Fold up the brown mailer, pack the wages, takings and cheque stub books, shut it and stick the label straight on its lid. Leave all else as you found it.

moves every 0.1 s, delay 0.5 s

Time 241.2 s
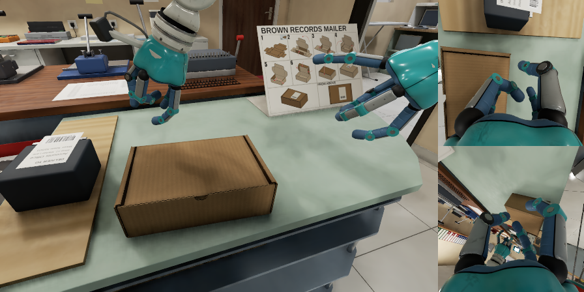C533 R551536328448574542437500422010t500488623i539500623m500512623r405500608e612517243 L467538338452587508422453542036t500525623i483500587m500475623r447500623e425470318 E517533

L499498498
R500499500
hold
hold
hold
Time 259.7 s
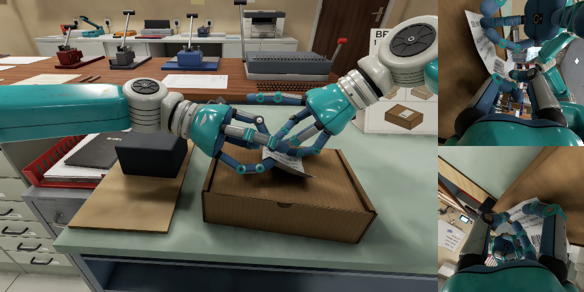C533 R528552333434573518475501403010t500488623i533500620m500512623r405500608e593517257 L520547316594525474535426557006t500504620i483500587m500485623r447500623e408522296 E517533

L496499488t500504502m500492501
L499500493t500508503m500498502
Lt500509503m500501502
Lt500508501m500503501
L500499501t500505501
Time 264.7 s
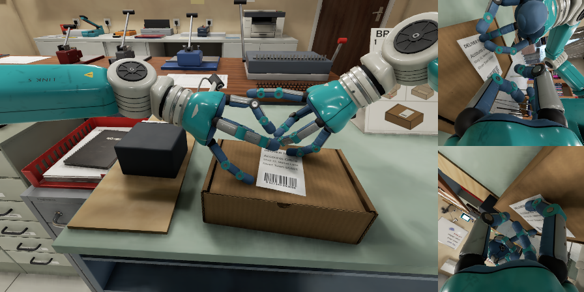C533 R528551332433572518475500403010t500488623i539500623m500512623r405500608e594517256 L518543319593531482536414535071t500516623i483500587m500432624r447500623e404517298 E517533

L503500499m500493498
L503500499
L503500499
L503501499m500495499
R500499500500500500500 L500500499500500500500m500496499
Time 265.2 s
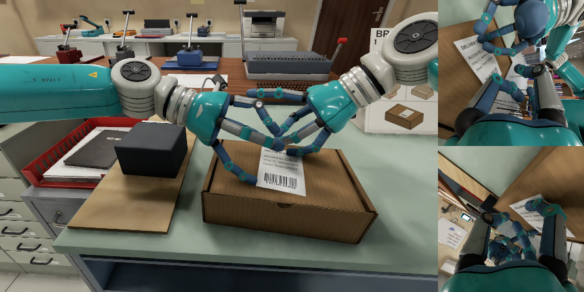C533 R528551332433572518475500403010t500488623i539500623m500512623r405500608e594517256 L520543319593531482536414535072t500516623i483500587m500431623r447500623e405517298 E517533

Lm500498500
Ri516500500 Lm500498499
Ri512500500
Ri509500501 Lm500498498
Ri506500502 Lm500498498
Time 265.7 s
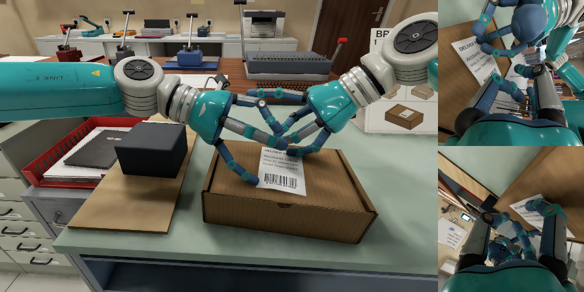C533 R527550333433572518475501403010t500488623i541500623m500512623r405500608e594517257 L520543319593532482537414536073t500516623i483500587m500430624r447500623e405516299 E517533

R502502499i504500502 L499498499t500514501i517500525m500504500r476500497
R502504499i502500502 L492491499500500499500t500520500i571500541m500513500r457500485
R501505499i501500501 L484483500i611500516m500514501
R500506499i503500500 L479482500m500512500
R499507498499500500500i505500499 L478484500m500512500
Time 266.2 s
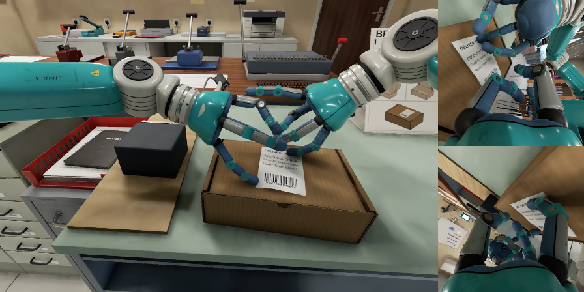C533 R527550333433572518475501403010t500488623i541500624m500512623r405500608e594517257 L520543319593532482537414535073t500517623i484500588m500430623r446500623e405517299 E517533

R497507496i510500499 L477485499t500501500m500512500
R495506494i515500500 L477485499m500512500
R493506490i518500501 L477486500m500512500
R492506486i519500501 L476487500t500495499m500506500
R492506483 L476487500t500484495i498500502m500521495r501500501
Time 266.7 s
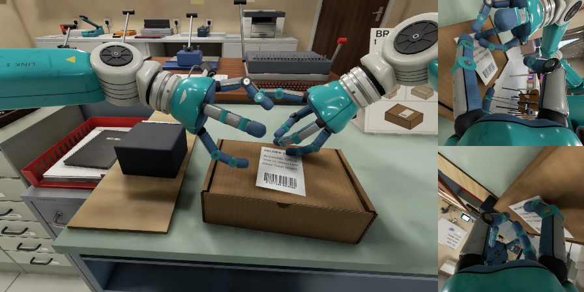C533 R528552332433572518475500403010t500488623i534500622m500512623r405500608e594517256 L510536319593531482536414536074t500536623i593500612m500449623r405500609e397513297 E517533

R492507481 L476487500t500499500i500500499m500504500r499500500
R493507478i519500500 L477487500t500506502m500499501
R493507475 L476487500i502500498
R493508474i519500501 L476488500t500505501i502500498
R493508474i518500501 L476488500i502500498
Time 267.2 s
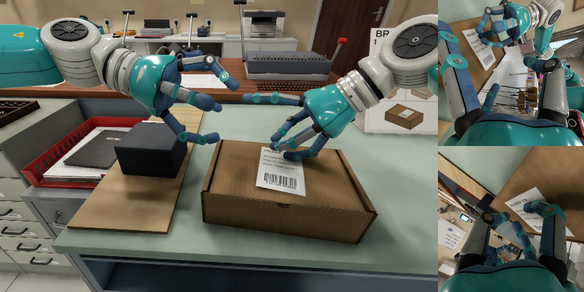C533 R525552328433572518475501403010t500488623i535500622m500512623r405500608e595519254 L498529319593531482536414536053t500530622i596500609m500464622r404500608e386507293 E517533

R493508474498501501500i517500501 L476488500i502500498
R492508477 L479488501i502500498
R486507487i516500501 L488492501i502500498
R482507498i515500501
R486507509i513500501 Li502500498
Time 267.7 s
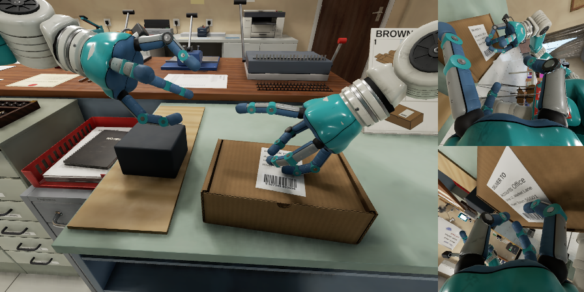C533 R522552317433572518475501403010t500488623i536500621m500512623r405500608e599523248 L485523319593531482536414536059t500537624i593500611m500464623r403500608e376502287 E517533

R493507518i510500502 Li502500498
R500506524i508500502 Li502500498
R506505527i506500502 L500500501
R508504528i506500502
R508503528i508500502 Li504500497
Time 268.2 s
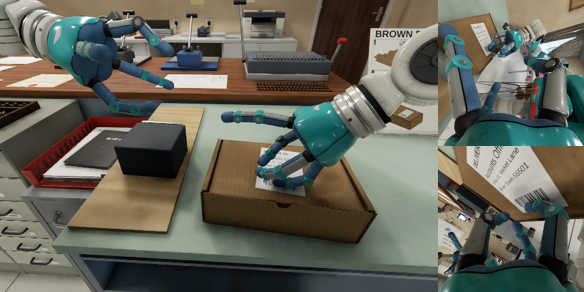C533 R516552314434573518474500403010t500488623i537500620m500512623r405500608e597524248 L479520319593531482536414535060t500537623i591500613m500463623r403500608e373499285 E517533

R508503527i511500502
R510503524i514500502
R518503513i517500501 Li503500497
R525504502i519500501 Li503500497
R529504496i519500501 Li503500497
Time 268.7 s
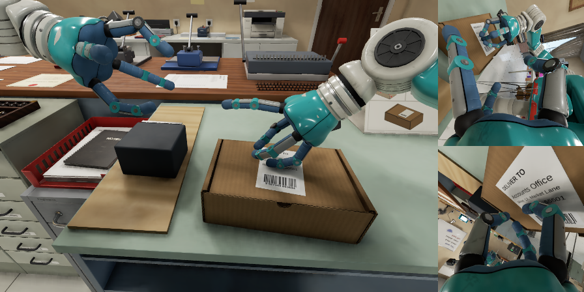C533 R518552329434573517474499403010t500488623i532500621m500512623r405500608e591519256 L479520319593531482536414535060t500537623i591500613m500463623r403500608e373499285 E517533

R528504493
R516505485e513511484
R504506477i519500501
R497506472
R494506471
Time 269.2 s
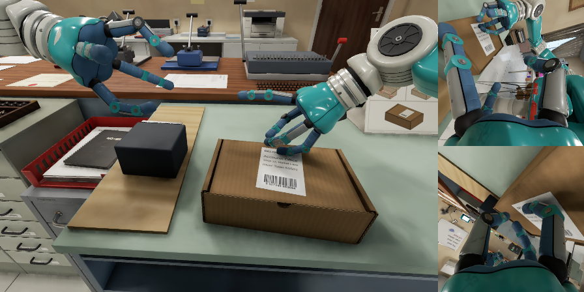C533 R527552333433572518474500403010t500488623i533500622m500512623r405500608e593516257 L479520319593531482536414536060t500537623i593500612m500463623r403500608e373499285 E517533

R493506470
R493507470i519500501
R493507470
R493507473i519500501
R496506482
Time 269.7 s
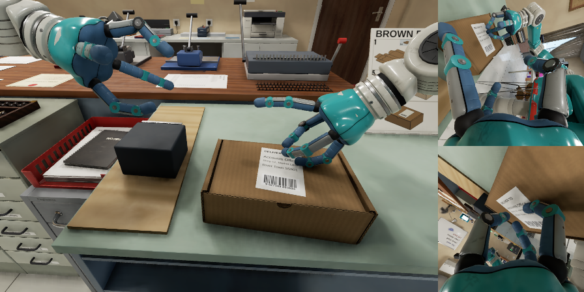C533 R529552323433572518474501403010t500488623i534500622m500512623r405500608e600521249 L479520319593531482536414536060t500537623i593500611m500463623r403500608e373499285 E517533

R498506491
hold
hold
R499496496t500488501i496500502m500515501r533500516
R501486496t500475500i502500502m500525500r556500516
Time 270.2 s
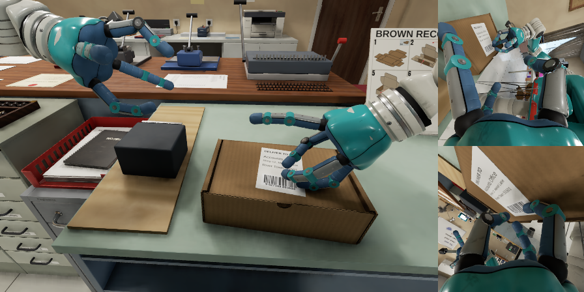C533 R526552310433572519474501403010t500488623i534500621m500512623r405500608e604525242 L479520319593531482536414536060t500537623i593500611m500463623r403500608e373499285 E517533

R509474496500500501500i500500502r551500511
R518468494i501500500r532500501
R527469491i501500500
R533473488
R536477487
R538480486
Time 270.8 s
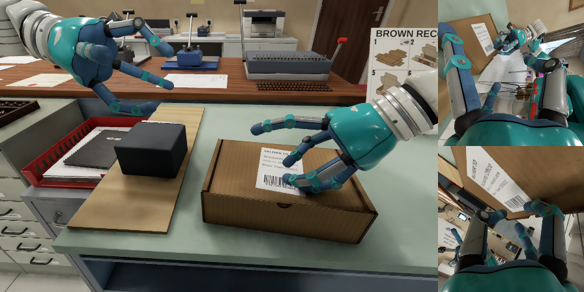C533 R527549309433572518474500403042t500472624i535500623m500527623r442500624e606523242 L479520319593531482536414536060t500537623i593500611m500463623r403500608e373499284 E517533

R541483486e522491478
R541485486500499499500e520491477
R541488485
R538490486
R523493491
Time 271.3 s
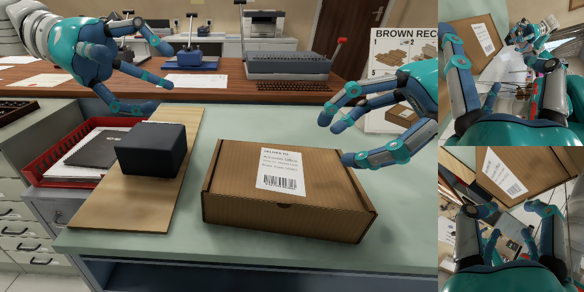C533 R544534304433572518474500403060t500463623i536500623m500536623r463500623e620516234 L479520319593531482536414536060t500537623i593500611m500463623r403500608e373499284 E517533

R508497497
hold
hold
hold
hold
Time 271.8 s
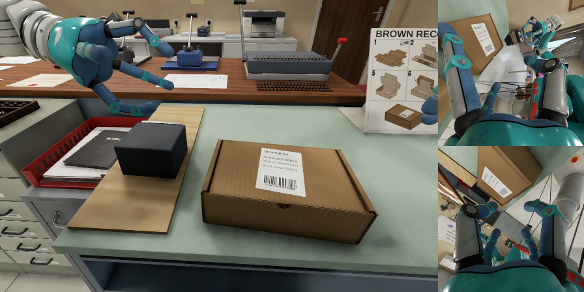C533 R566528297433572518474500403060t500463623i537500623m500536623r463500623e629511223 L479520319593531482536414536060t500537623i593500611m500463623r403500608e373499285 E517533

hold
hold
hold
hold
hold
hold
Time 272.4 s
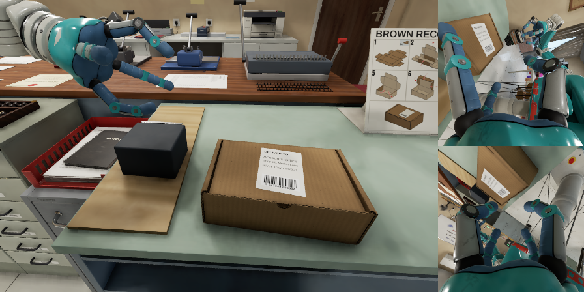C533 R566528297433572517475499403060t500463623i537500623m500536623r463500623e629511223 L479520319593531482536414536060t500537623i593500611m500463623r403500608e373499284 E517533

hold
hold
hold
hold
hold
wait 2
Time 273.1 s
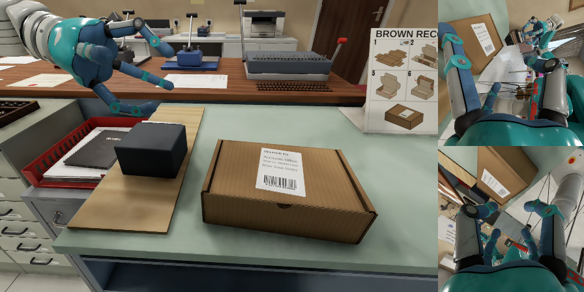C533 R566528297433572517475499403060t500463623i537500623m500536623r463500623e629511223 L479520319593531482536414536060t500537623i593500611m500463623r403500608e373499284 E517533

hold
hold
